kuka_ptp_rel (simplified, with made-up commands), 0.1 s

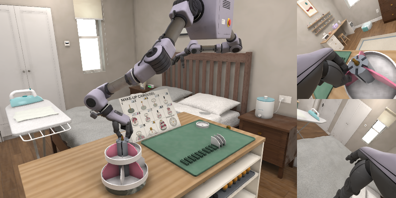R joints -23 54 126 19 -51 44, 439 -412 404, 19 2 -98, 98 -7 19, 96, tips 15 -12 123, 26 105 124, 5 106 125, -16 106 122, -40 102 103. L joints -10 49 66 66 -105 -165, 143 597 190, -7 -5 -100, 81 58 -9, 0, tips 15 -39 124, 21 -53 126, 5 -53 125, -12 -43 56, -28 -40 51. Torso joints 737. Base. Camera -468 1188 603, 59 -76 -26, -79 -61 -4

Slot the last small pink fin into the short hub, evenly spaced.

L: PTP_REL {A1 0.19, A2 -0.19, A3 -0.29, A4 -0.28, A5 0.02, A6 -0.18}
L: GRIP(0.3)
L: SET_thumb({thumb_x -1.0, thumb_y 8.0, thumb_z 3.0})
L: SET_index({index_x 1.0, index_y -5.0, index_z 2.0})
L: SET_middle({middle_x 0.0, middle_y -3.0, middle_z 1.0})
